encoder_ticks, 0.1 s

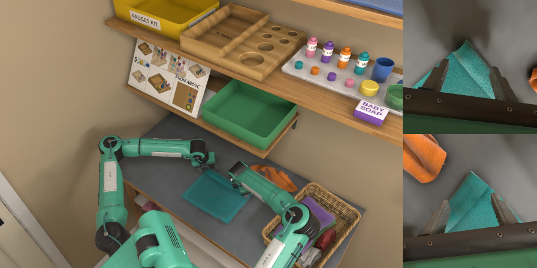R joints 114 6 -118 86 -82 61 -64, 650 54 58, 31 3 -95, -59 -78 -22, 67. L joints 104 50 -104 104 -97 72 -84, 648 258 60, 32 -3 -95, 61 -76 23, 67. Torso joints 492. Base. Camera -167 -389 1362, 54 45 -71, 61 -79 -4
3340,2115,709,3028,1116,2747,1321,67,3229,2614,864,3227,948,2868,1091,67,492,0,0,2048

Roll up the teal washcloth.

3343,2118,703,3019,1141,2740,1390,64,3225,2615,872,3212,963,2872,1163,67,490,0,0,2048
